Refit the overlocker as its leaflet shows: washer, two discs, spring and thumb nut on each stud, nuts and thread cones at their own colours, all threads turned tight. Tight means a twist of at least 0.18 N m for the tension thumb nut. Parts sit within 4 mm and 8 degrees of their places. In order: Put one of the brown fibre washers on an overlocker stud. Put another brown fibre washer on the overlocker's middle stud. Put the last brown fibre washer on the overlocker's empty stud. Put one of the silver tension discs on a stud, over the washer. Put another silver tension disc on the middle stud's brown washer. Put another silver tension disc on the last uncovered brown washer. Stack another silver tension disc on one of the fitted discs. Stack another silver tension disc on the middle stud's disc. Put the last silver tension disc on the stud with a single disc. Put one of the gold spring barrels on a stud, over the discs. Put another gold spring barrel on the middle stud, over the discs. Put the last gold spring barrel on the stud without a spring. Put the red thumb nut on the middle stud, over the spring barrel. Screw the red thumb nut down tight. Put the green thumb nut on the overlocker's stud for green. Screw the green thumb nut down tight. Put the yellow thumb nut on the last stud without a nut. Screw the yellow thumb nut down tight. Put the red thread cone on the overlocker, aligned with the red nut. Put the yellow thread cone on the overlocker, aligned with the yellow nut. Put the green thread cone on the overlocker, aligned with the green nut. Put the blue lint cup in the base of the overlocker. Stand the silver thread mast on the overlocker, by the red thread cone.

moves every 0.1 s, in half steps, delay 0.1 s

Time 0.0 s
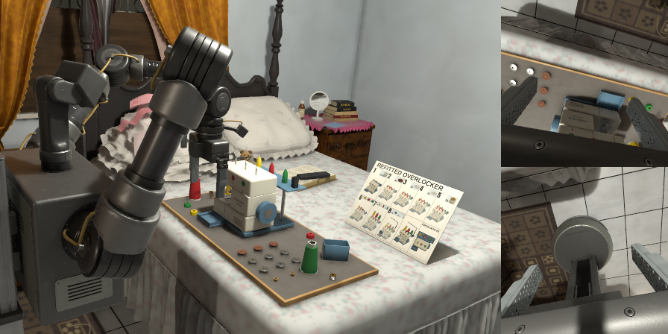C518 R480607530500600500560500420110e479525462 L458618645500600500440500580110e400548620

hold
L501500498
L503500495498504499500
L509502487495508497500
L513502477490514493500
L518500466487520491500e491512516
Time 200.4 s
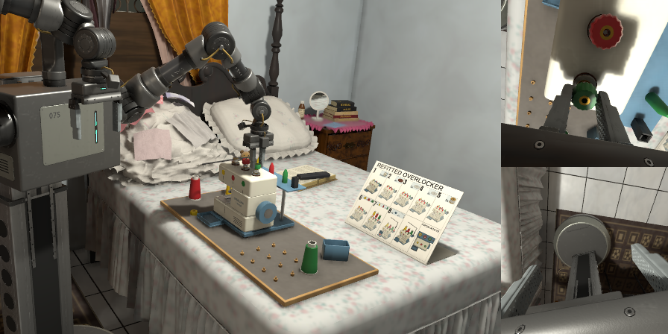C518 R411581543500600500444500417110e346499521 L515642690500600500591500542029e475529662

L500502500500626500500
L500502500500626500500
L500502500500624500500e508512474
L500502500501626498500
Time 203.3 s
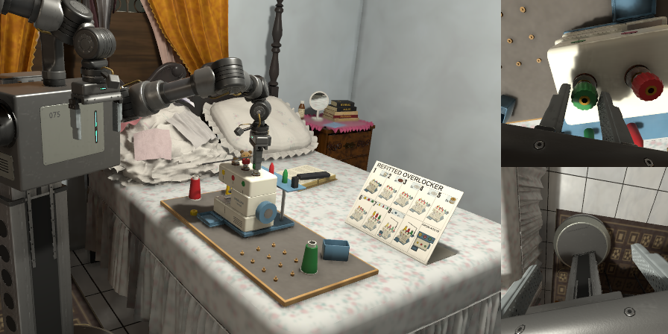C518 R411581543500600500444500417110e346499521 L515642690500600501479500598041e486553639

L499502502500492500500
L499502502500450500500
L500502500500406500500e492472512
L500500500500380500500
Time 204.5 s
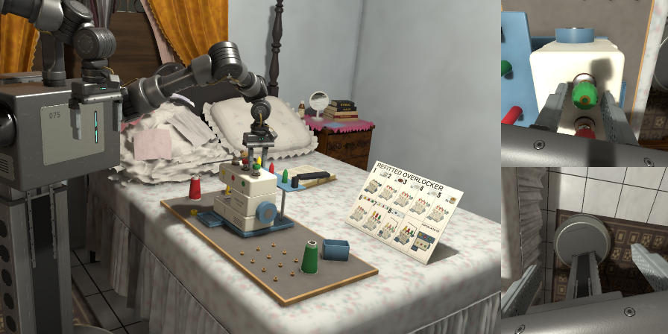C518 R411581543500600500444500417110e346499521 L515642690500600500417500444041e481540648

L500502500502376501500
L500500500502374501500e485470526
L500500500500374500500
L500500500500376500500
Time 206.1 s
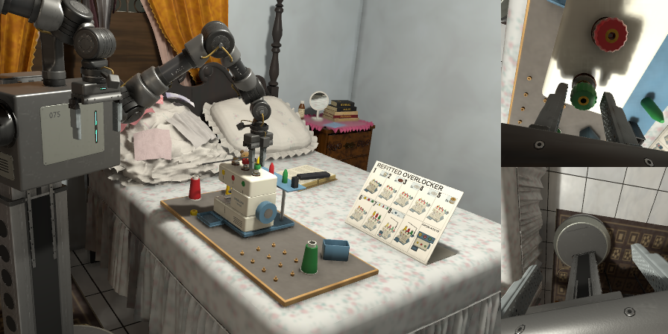C518 R411581543500600500444500417110e346499521 L515642690501600500566499575041e474527667

L500500500500468500500
L500502500500494500500
hold
hold
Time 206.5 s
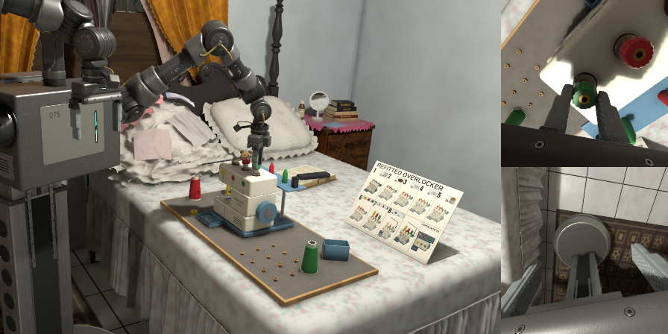C518 R411581543500600500444500417110e346499521 L515642690500600500537500593029e473526669

L500502500500508500492
L499502502500548500500
L499502502500594500500
L500502500500620500500e506506473
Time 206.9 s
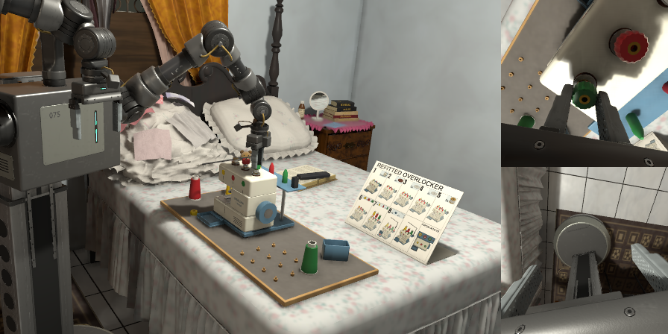C518 R411581543500600500444500417110e346499521 L515642690500600500564500577029e474527666

L500502500500628500500
L499502502500626500500
L499502502500624500500
L501502503500624500500
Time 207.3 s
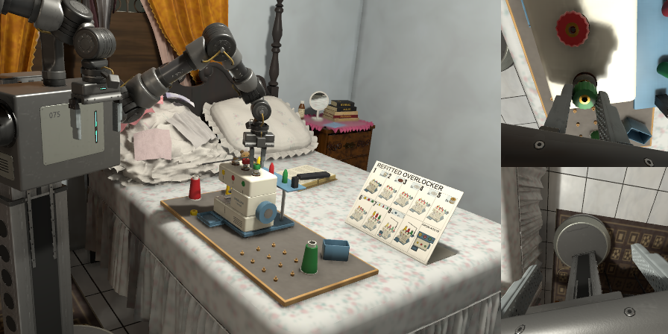C518 R411581543500600500444500417110e346499521 L515642690500600500599500511029e475529662

L501502503501628498500
L501502503501628498500e508514474
L502502501501626498500
L502502501499626497500
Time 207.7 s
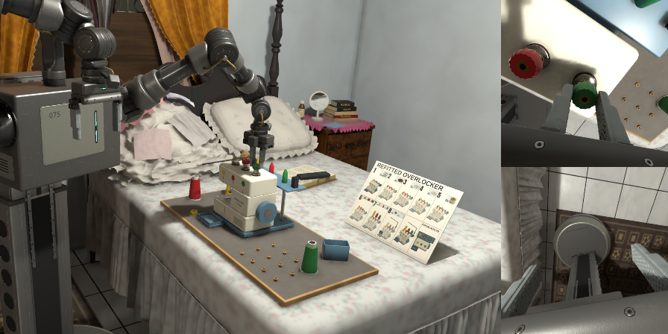C518 R411581543500600500444500417110e346499521 L514642690499600500572500431029e478533656

L502504501498626499500
L502504501498626499500
L502504501499626497500e509520477
L502504501499626497500
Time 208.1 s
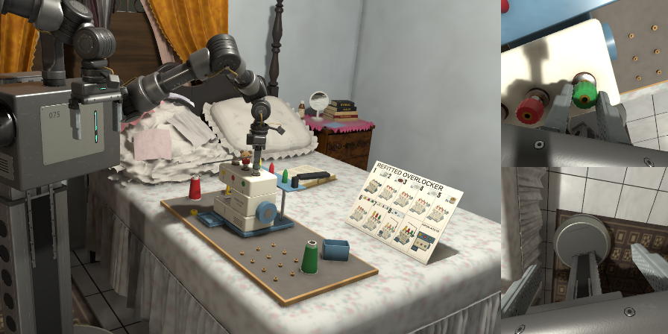C518 R411581543500600500444500417110e346499521 L514642690499600500493500400029e480537650

L502504501498626499500
L502504501500626500500e508522481
L500504500500624500500
L500504500500624500500
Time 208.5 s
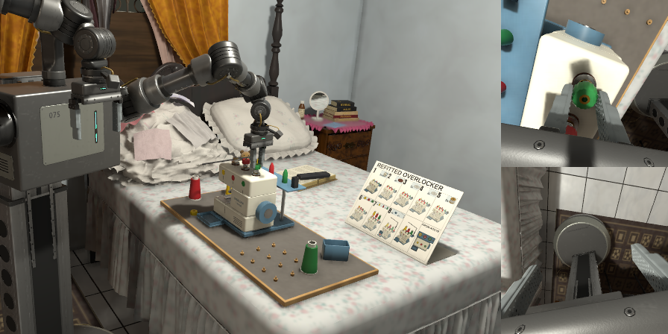C518 R411581543500600500444500417110e346499521 L515642690500600500413500450029e483543645

L500504500500626500500
L500504500500626500500e507522486
L500504500500626500500
L500504500500626500500
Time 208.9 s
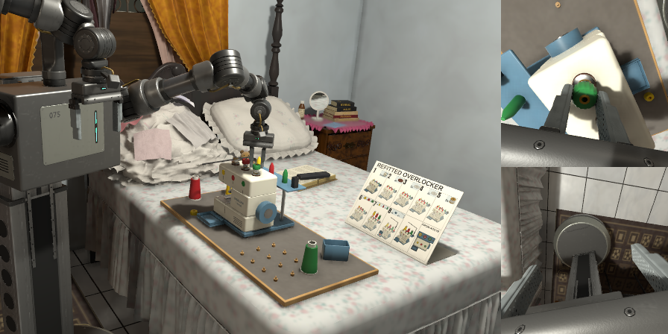C518 R411581543500600500444500417110e346499521 L515642690500600500403500524029e484548642

L500504500500624500500
L500504500500626500500e505520489
L500504500500618500500
L500504500498578499500
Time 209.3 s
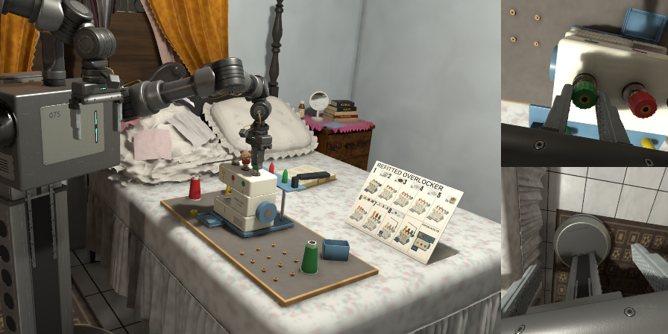C518 R411581543500600500444500417110e346499521 L515642690500600501456499590029e486553639

hold
hold
hold
L500504500500500500512
hold
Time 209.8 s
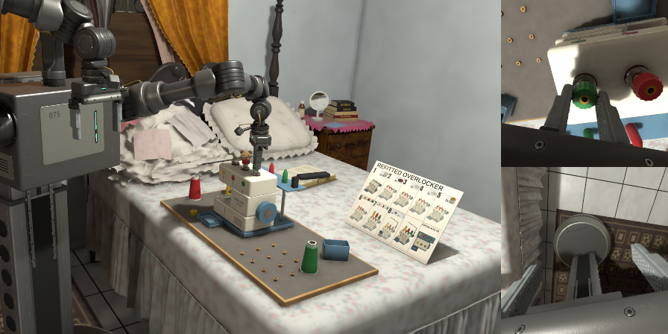C518 R411581543500600500444500417110e346499521 L515642690500600501478499598029e486555639

hold
hold
L499502502500476500500
L497500501500432500500
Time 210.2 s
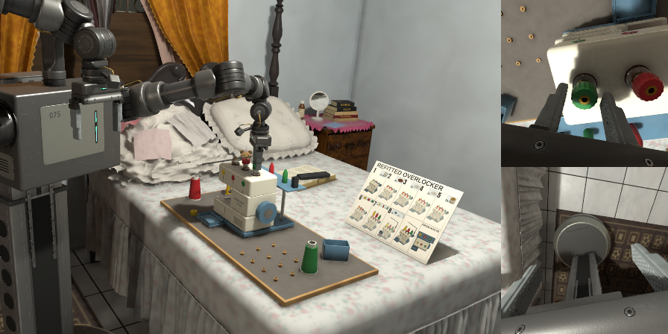C518 R411581543500600500444500417110e346499521 L515642690500600501477499597041e486555639

L498500499500398500500
L500500500500388500500e490468510
L500502500500386500500
L500502500500386500500
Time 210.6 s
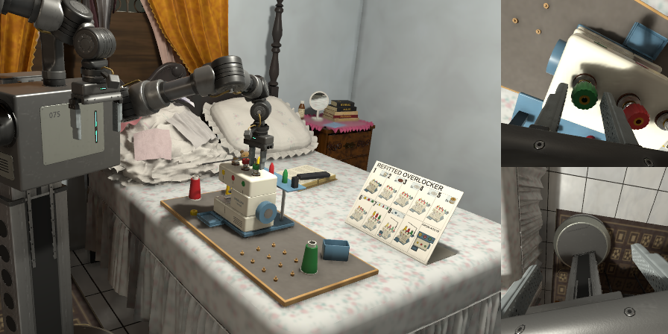C518 R411581543500600500444500417110e346499521 L515642690500600500421500561041e485552640

L500502500500386500500e489472512
L500502500500384500500
L498502499500384500500
L498500499500384500500e488468514
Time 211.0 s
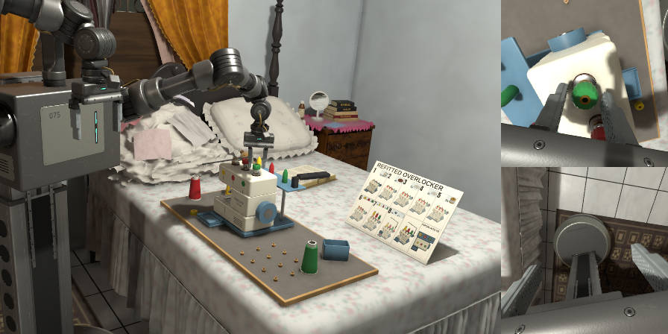C518 R411581543500600500444500417110e346499521 L515642690499600500401499486041e484547643

L500500500500386500500
L500502500502386501500
L500504500502384501500e488472518
L500502500500384500500
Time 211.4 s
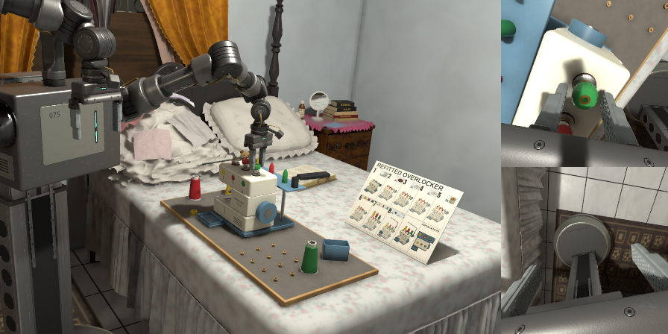C518 R411581543500600500444500417110e346499521 L515642690499600500441500419041e482542646

L500500500500408500481
L500500500500452500500
hold
hold
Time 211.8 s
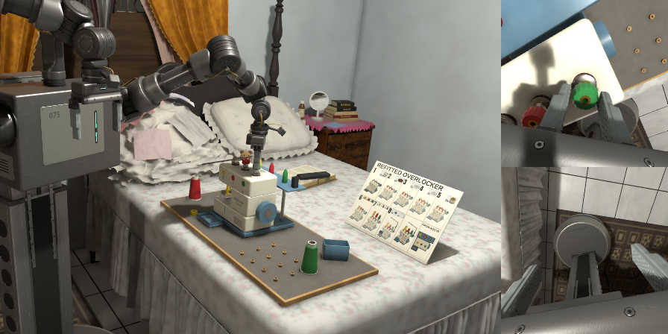C518 R411581543500600500444500417110e346499521 L515642690499600499489499401030e481538650

hold
hold
L500502500501526498500
L500502500501574498490
L500502500501610498500
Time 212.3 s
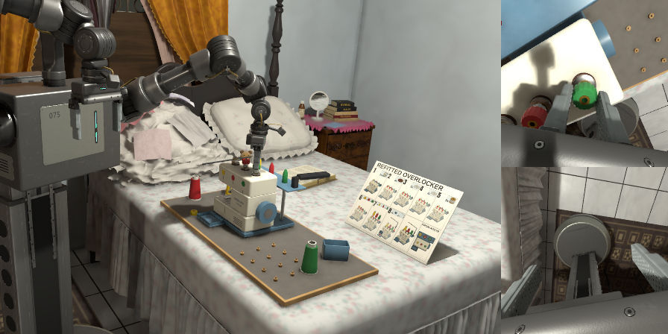C518 R411581543500600500444500417110e346499521 L515642690500600499484499401029e481539649

L500502500500624500500e507520478
L500502500501626498500
L500502500501626498500
L500502500501628498500e506522480
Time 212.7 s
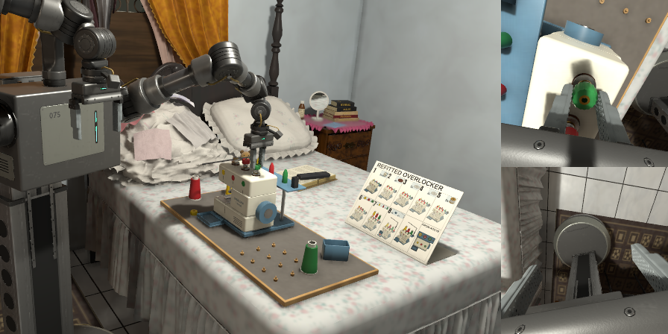C518 R411581543500600500444500417110e346499521 L515642690500600500412499453029e483545644

L500502500501626498500
L500502500501628498500
L500504500500628500500
L500504500500604500500e506516492
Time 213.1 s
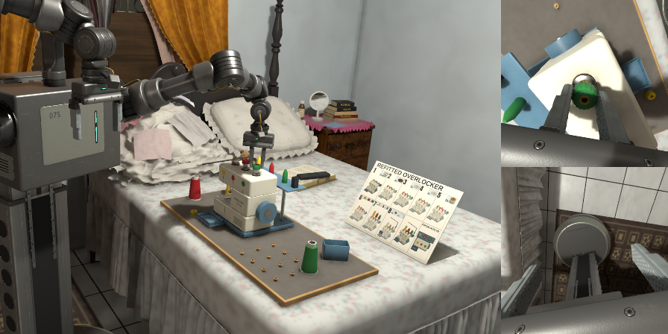C518 R411581543500600500444500417110e346499521 L515642690500600500407500537029e485551640

L500504500500556500500
hold
hold
hold
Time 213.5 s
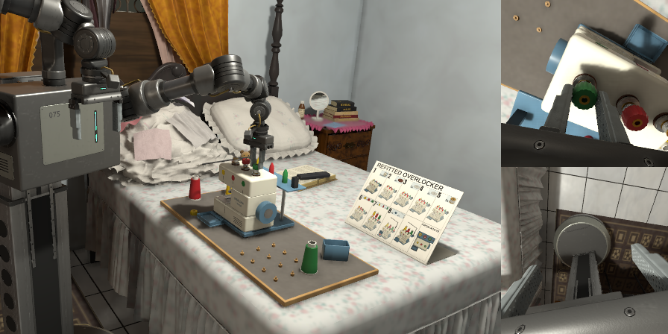C518 R411581543500600500444500417110e346499521 L515642690500600501426500567028e485551640

L500504500500502500514
hold
hold
hold
L499494502
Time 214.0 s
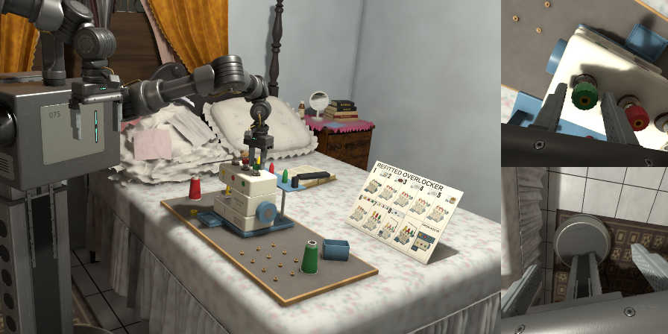C518 R411581543500600500444500417110e346499521 L515643690500600501426500567042e485551640

L499482502
L499460502
L497434501500498500500
L492412504500484500500
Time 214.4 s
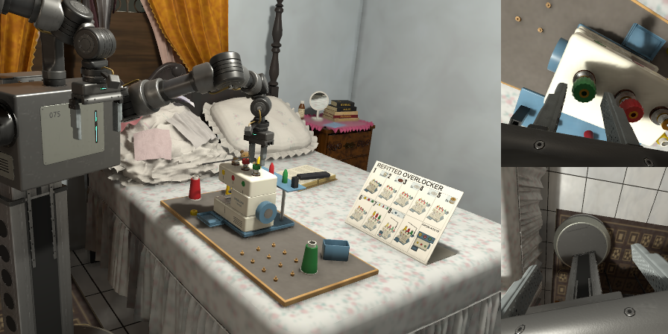C518 R411581543500600500444500417110e346499521 L515635690500600501426500567042e483546640

L480404508500464500500
L467424516500442500500
L458464522500424500500e472452512
L453506526499414502500e485474514
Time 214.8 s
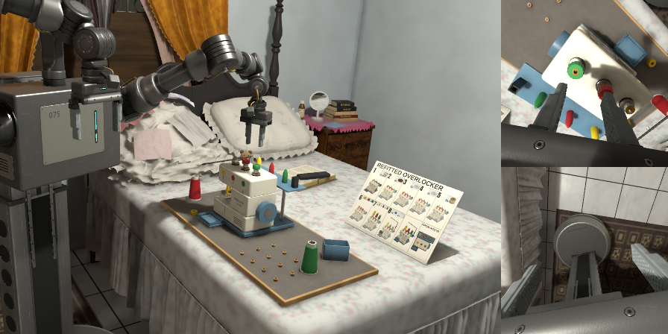C518 R411581543500600500444500417110e346499521 L510620692500600501410500543042e478537641

L453528526499410502500e494488513
L453536526500408500500e501496513
L453538526500410500500e503500514
L450538527502410501500e505500518
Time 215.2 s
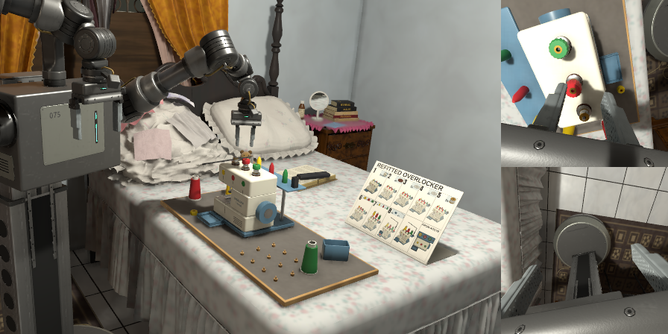C518 R411581543500600500444500417110e346499521 L501625698500600500402500482042e477534644

L450536527502410501500e505502521
L451536525500410500500
L451538525500410500500
L453538526500410500500
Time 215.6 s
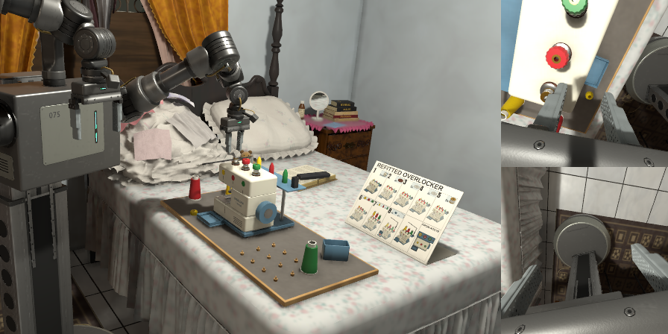C518 R411581543500600500444500417110e346499521 L491632703500600500431500428042e478535648

L450538527499410502500
L450538527499410502500
L450538527502410501500e507506539
L453538526502410501500
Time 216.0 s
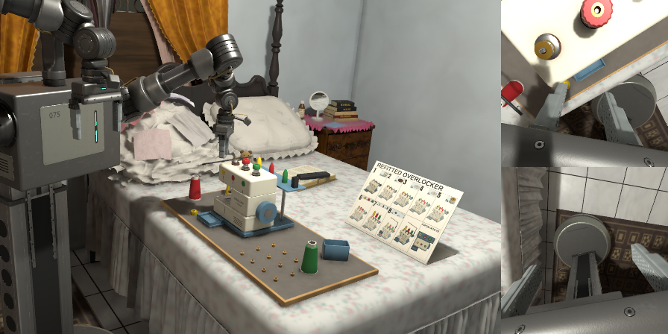C518 R411581543500600500444500417110e346499521 L481639708500600499487499401042e481537655

L451536525500410500500
L451536525500410500500
L451536525500410500500
L453538526500410500500
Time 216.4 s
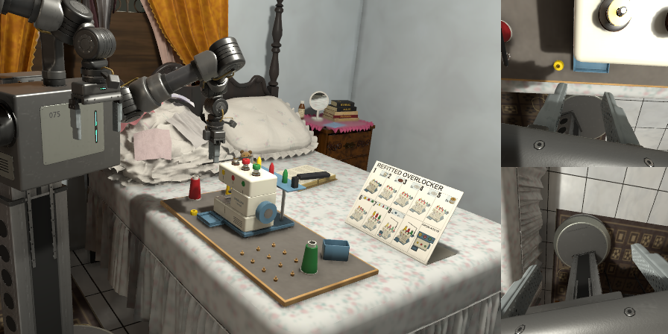C518 R411581543500600500444500417110e346499521 L470647714500600499555499416042e483541667

L452538528500410500500
L452540528502410501500e502520557
L451540525500412500500
L455554523500416500500
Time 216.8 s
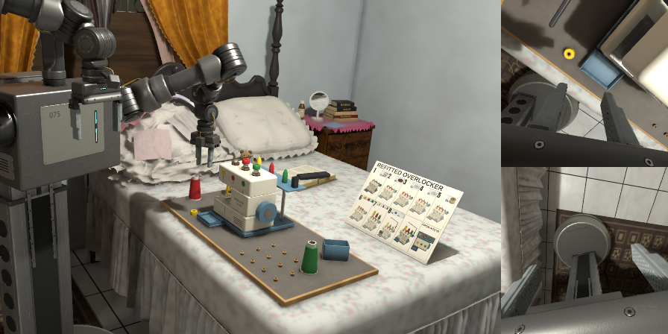C518 R411581543500600500444500417110e346499521 L460655719500600500594499465042e484546679

L458578522500424500500
L470600518499444502500
L483612510500466500500
L492614504502486501500
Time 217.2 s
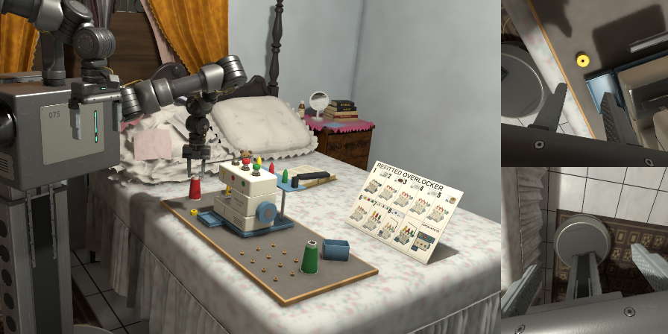C518 R411581543500600500444500417110e346499521 L454670723500600499600500503042e485557690

L497612501502496501500
L499600497
L499582497e493552532
L500554500e493532522
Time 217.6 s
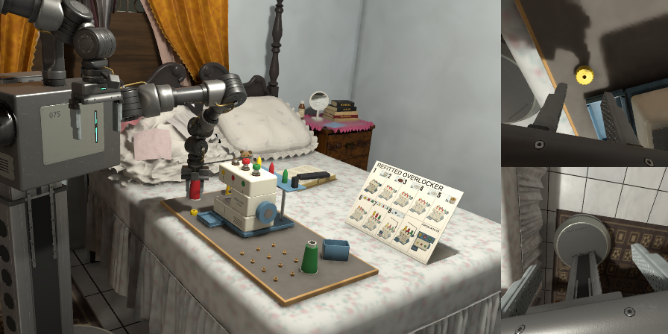C518 R411581543500600500444500417110e346499521 L454692723500600500600500507042e486574699

hold
L500506500
hold
hold
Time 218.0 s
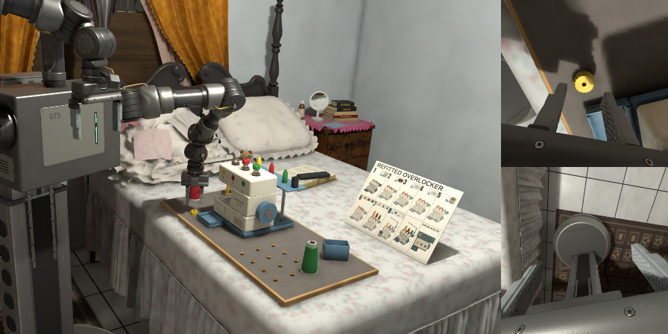C518 R411581543500600500444500417110e346500521 L454696723500600500600500507042e485578702

L499528497
L499552497
L498560499
L500550500
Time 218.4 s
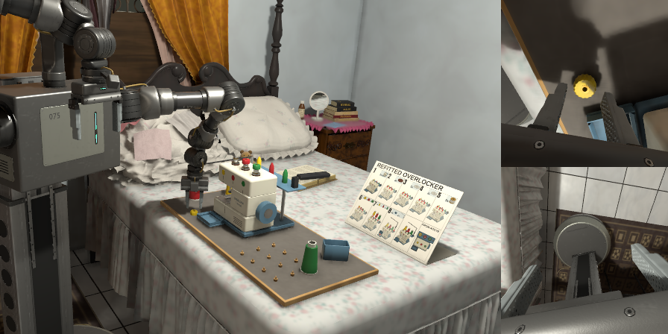C518 R411581543500600500444500417110e346500521 L454704723500600500600500507042e484584704

L500530500
hold
hold
L501502498500498500460
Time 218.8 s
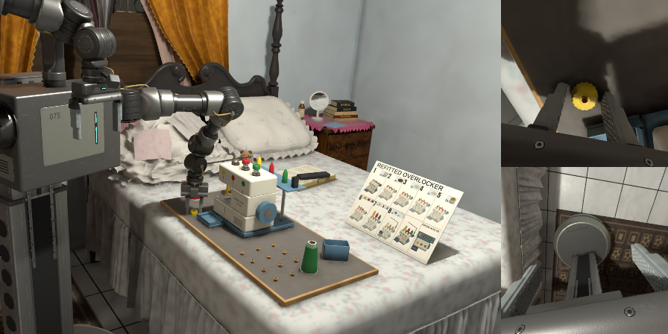C518 R411581543500600500444500417110e346500521 L454707723500600500600500507042e484587705

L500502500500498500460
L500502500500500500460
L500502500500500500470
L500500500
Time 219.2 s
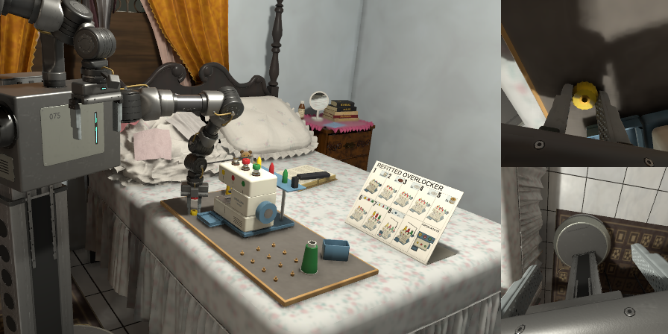C518 R411581543500600500444500417110e346500521 L454707723500600500600500508029e484587705

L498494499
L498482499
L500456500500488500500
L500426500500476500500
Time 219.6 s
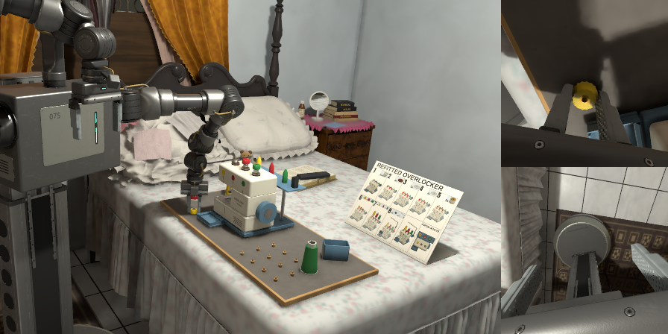C518 R411581543500600500444500417110e346500521 L454705722500600500600500508029e484586705

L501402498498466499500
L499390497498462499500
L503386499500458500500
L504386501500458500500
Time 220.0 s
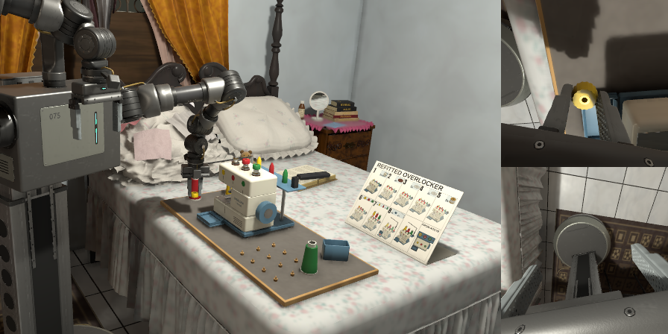C518 R411581543500600500444500417110e346500521 L454684722500600500595500532030e485571699

L516390499500458500500
L526394498500458500500e487406440
L538398497500458500500
L547402496499458502500
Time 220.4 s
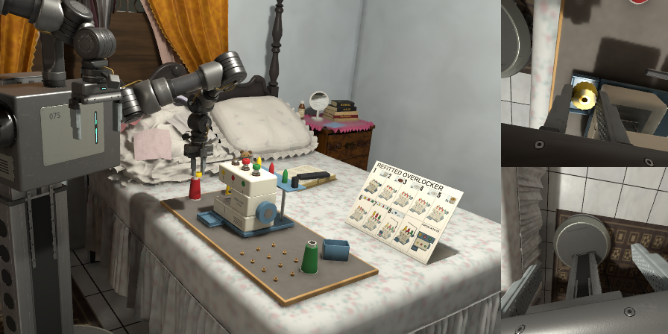C518 R411581543500600500444500417110e346499521 L459659722501600500580499561029e484549685

L559410495499458502500
L571414495500458500500
L580418497500460500500
L585420496500460500500
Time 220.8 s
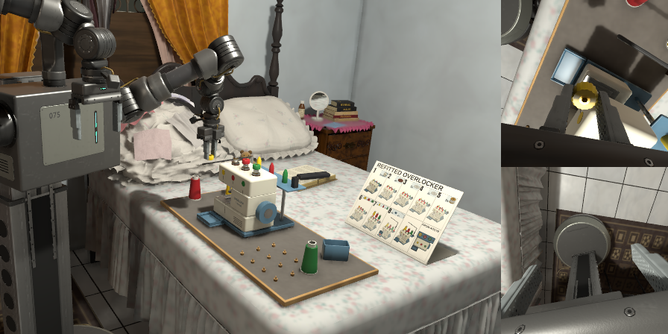C518 R411581543500600500444500417110e346499521 L472641721500600500559499581029e480536671

L587422494500460500500
L585426493500458500500
L579442494498458499500
L568466496498460499500
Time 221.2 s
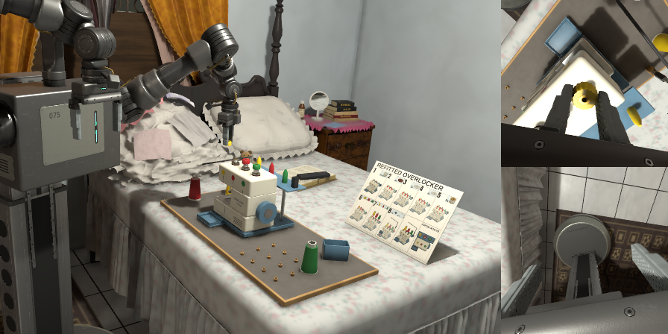C518 R411581543500600500444500417110e346499521 L489626720500600500533500594029e475528665

L540508498500470500500
L516540499500482500500e509512511
L503540499
hold
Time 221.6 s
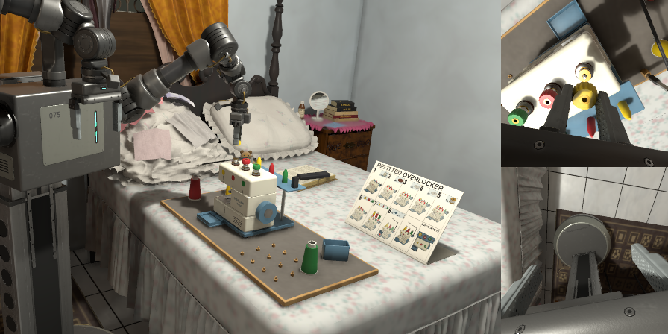C518 R411581543500600500444500417110e346499521 L495629720500600500519500598029e475529666

hold
hold
hold
hold
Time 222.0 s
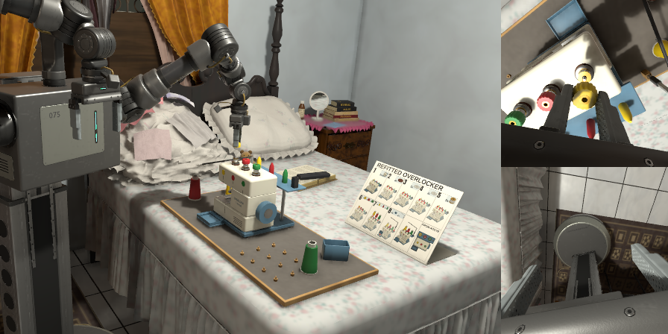C518 R411581543500600500444500417110e346499521 L494630720500600500519500598029e476530667

hold
hold
L501502498
hold
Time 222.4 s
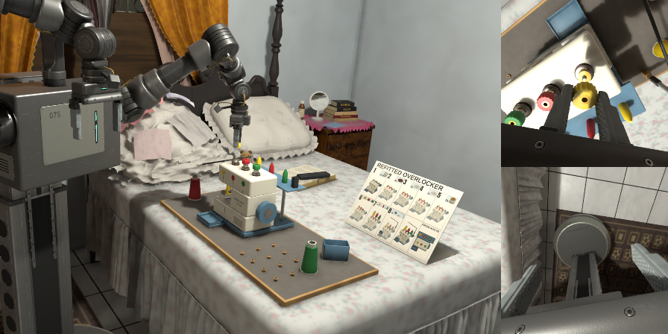C518 R411581543500600500444500417110e346499521 L495630720500600500519500598029e476530667

hold
hold
L497514501
L497526501
L497542501
